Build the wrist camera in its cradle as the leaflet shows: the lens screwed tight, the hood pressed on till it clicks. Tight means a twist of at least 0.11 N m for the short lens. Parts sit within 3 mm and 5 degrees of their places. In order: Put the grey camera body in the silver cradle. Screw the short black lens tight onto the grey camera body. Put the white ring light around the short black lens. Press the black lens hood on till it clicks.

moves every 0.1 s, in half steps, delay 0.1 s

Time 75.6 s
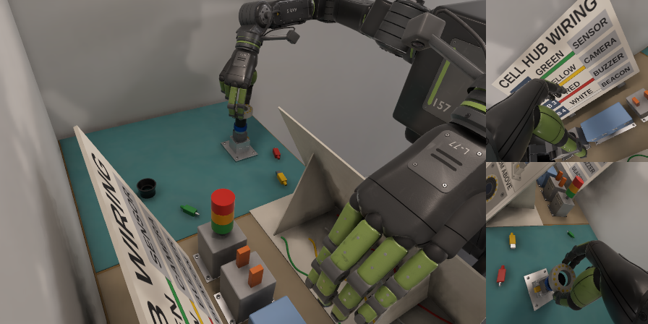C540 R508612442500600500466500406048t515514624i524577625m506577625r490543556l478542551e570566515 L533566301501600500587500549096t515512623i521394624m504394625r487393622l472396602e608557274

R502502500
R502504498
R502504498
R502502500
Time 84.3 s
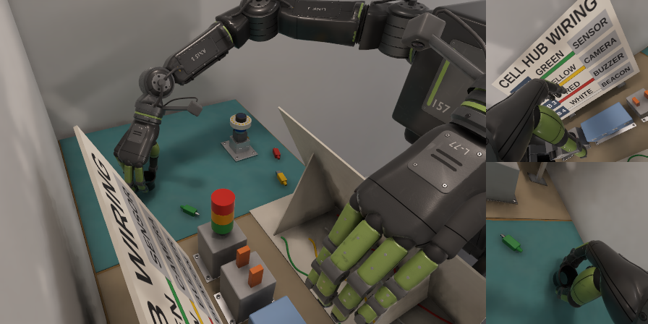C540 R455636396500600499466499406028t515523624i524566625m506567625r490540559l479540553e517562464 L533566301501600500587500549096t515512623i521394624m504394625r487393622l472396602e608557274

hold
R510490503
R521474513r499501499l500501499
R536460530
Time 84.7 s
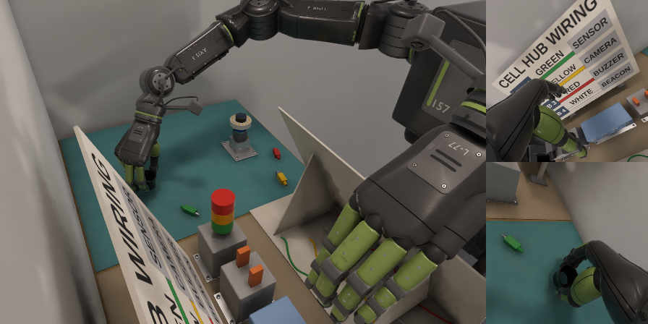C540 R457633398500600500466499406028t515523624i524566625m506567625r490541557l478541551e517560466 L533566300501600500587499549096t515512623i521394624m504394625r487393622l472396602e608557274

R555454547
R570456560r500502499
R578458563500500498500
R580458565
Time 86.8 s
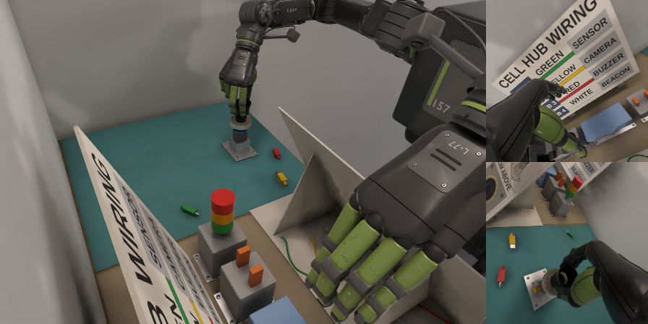C540 R508611442500600500465500406028t515523624i524566625m506567625r490543556l478542551e570567515 L533566301501600500587500549096t515512623i521394624m504394625r487393622l472396602e608557274

R500504498
R502502498
R502502500
R502504500
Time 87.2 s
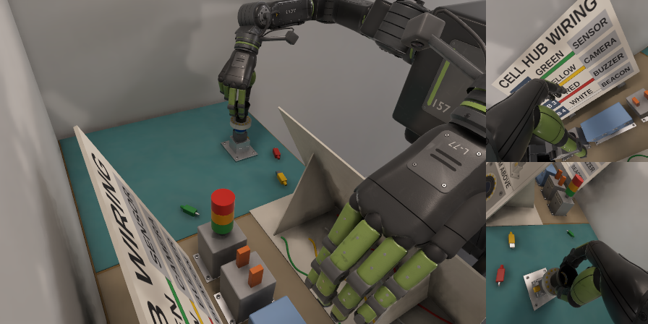C540 R507613442500600500465500406028t515523624i524566625m506567625r490543556l478542551e570567515 L533566301501600500587500549096t515512623i521394624m504394625r487393622l472396602e608557274

R502504500
R504504500
R504504500
R504504498t503517496i498491497m500492498
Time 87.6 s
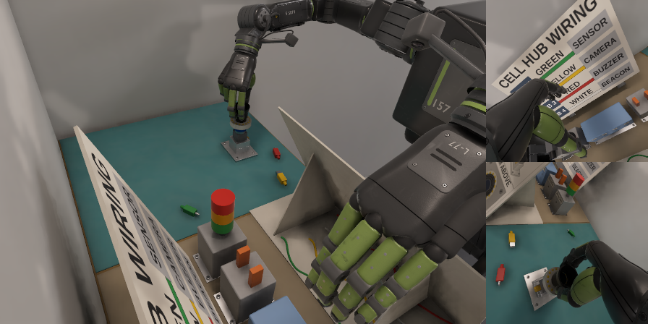C540 R507614442500600500465500406028t515523624i524566625m506567625r490543556l478542551e570567515 L533566301501600500587500549096t515512623i521394624m504394625r487393622l472396602e608557274

R502504500
R502504500
hold
hold
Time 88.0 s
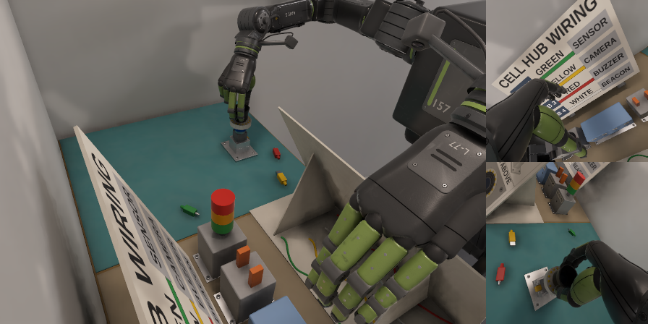C540 R507615442500600500465500406028t517523624i524566625m507566625r490543556l478542551e570567515 L533566301501600500587500549096t515512623i521394624m504394625r487393622l472396602e608557274

hold
R504498500t501522494i498489497m499491496
R502502500t501523494i498488497m499490496
R502504500
R502504498
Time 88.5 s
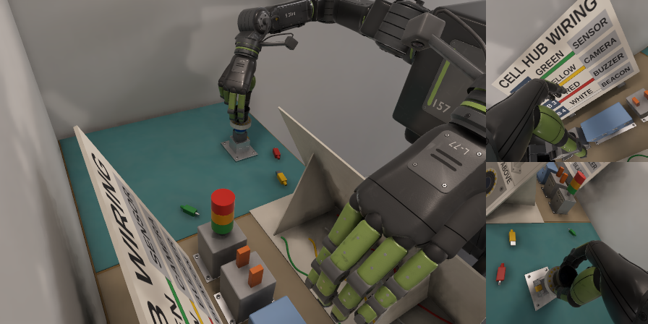C540 R507616442500600500465500406028t516523624i524566625m506566625r490543556l478542551e570567515 L533566301501600500587500549096t515512623i521394624m504394625r487393622l472396602e608557274

R502504500
R502504500
R502504500
hold
hold
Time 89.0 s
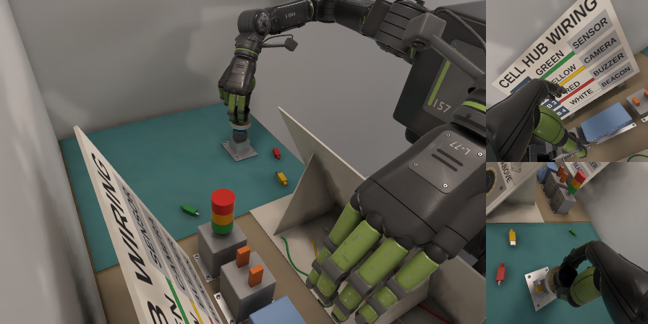C540 R507616442500600500465500406028t516523624i524566625m506566625r490543556l478542551e570567515 L534566301501600500587500549096t515512623i521394624m504394625r487393622l472396602e608557274

R502500502
R502496502t500523494
R502492500
hold
R504492500
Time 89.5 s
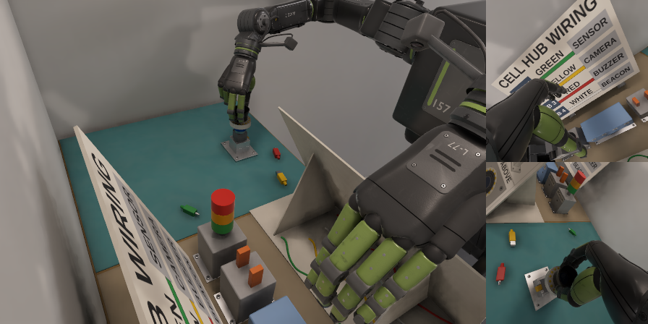C540 R507616442500600500465500406028t516523624i524566625m506566625r490543556l478542551e570567515 L533566301501600500587500549096t515512623i521394624m504394625r487393622l472396602e608557274

hold
hold
hold
R502500498
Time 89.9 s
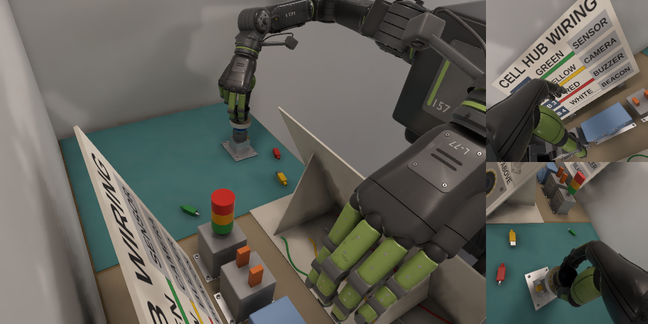C540 R507615442500600500465500406028t515523624i524566625m506566625r490543556l478542551e570567515 L533566301501600500587500549096t515512623i521394624m504394625r487393622l472396602e608557274

R502502498
R502502500
hold
hold
Rt500512497i499494498m500495498
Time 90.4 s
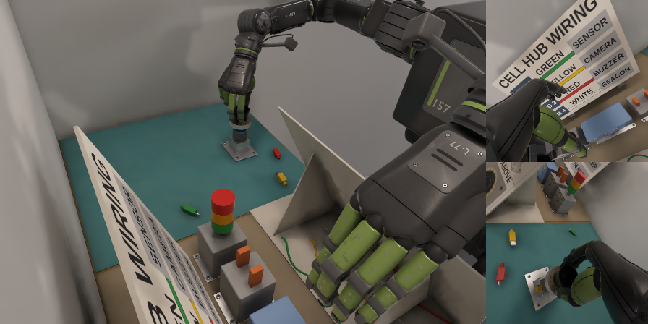C540 R507616442500600500465500406030t516521624i524567626m506567625r490543556l478542551e570566515 L533566301501600500587500549096t515512623i521394624m504394625r487393622l472396602e608557274

Rt501500500i500499500m500499500
Rt500498500i500502500m500502500
Rt500496500i500504500m500504500
Rt499491500i500513500m500512500r500499502l500499501
Rt499486500i500517500m500516500r500497503l501497503
Rt500492500i500512500m500511500r500499505l501498505
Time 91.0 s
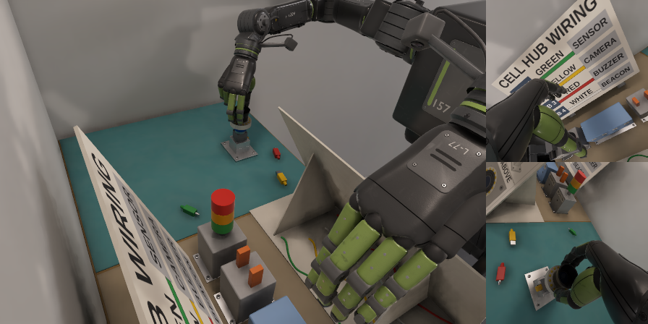C540 R507616442500600500465500406056t515510625i524582626m506581625r490541558l479539553e570566515 L533566301501600500587500549096t515512623i521394624m504394625r487393622l472396602e608557274

Rt500497500i500505500r500499503
Rr500500502l500500502
Ri500499500r500500502l500500502
R504488500r500500502e500508498
R504470500r500500502
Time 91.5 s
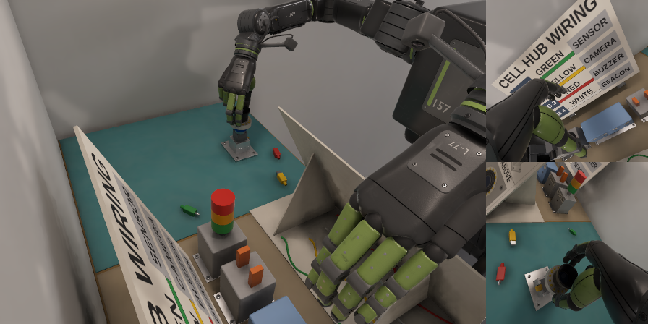C540 R507616442500600500465500406058t515510625i524583626m506583625r490541562l478539557e570567515 L533566301501600500587500549096t515512623i521394624m504394625r487393622l472396602e608557274

R502452500r500500502l500500502
R500436504r500500502
R496430508r500500502
R493432514l501500501
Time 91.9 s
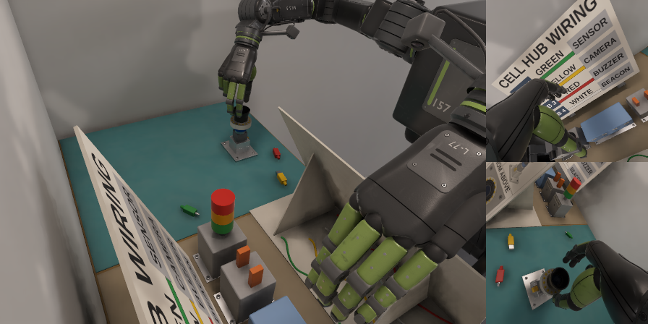C540 R507605443500600500465500406058t515510625i524583626m506583625r490541565l478539559e569567515 L533566301501600500587500549096t515512623i521394624m504394625r487393622l472396602e608557274

R493440516r500499501e490504497
R495454514
R497470510
hold
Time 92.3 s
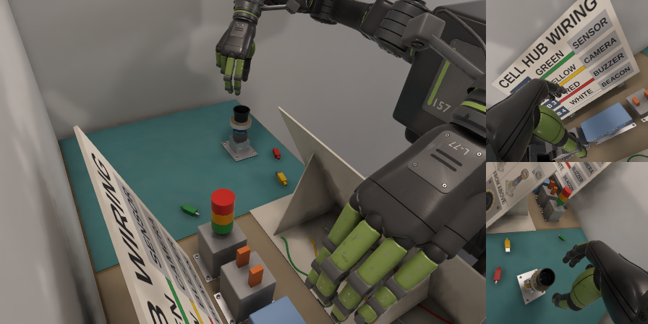C540 R505594446500600500465500406058t515510625i524583626m506583625r490540566l479539560e568567514 L533566301501600500587500549096t515512623i521394624m504394625r487393622l472396602e608557274

R502496500
hold
hold
hold
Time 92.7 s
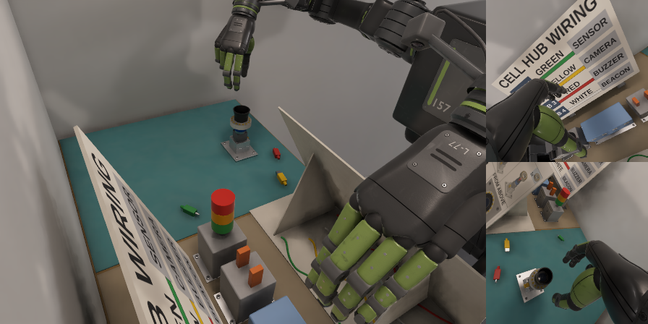C540 R505594447500600500465500406058t515510625i524583626m506583625r490540566l479539560e567567514 L533566301501600500587500549096t515512623i521394624m504394625r487393622l472396602e608557274

hold
hold
hold
hold
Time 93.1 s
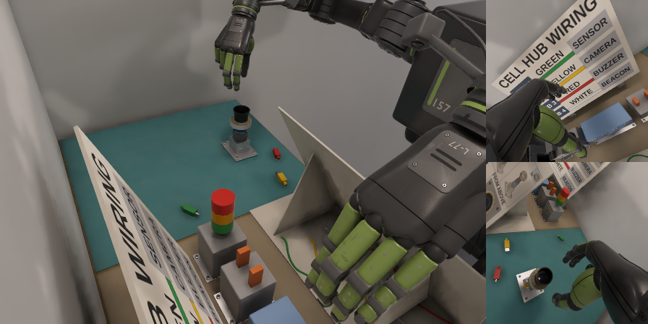C540 R505594447500600500465500406058t515510625i524583626m506583625r490540566l479539560e567567514 L533566301501600500587500549096t515512623i521394624m504394625r487393622l472396602e608557274

hold
hold
hold
hold
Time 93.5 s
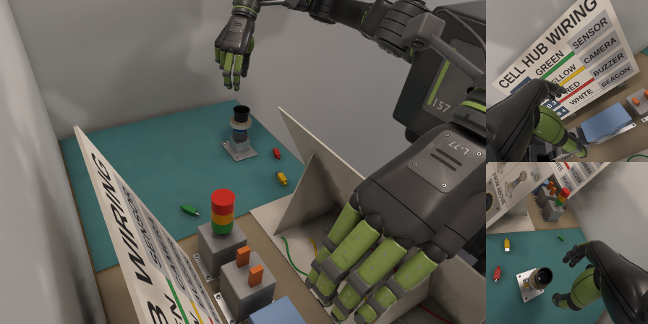C540 R505594447500600500465500406058t515510625i524583626m506583625r490540566l479539560e567567514 L533566301501600500587500549096t515512623i521394624m504394625r487393622l472396602e608557274

done
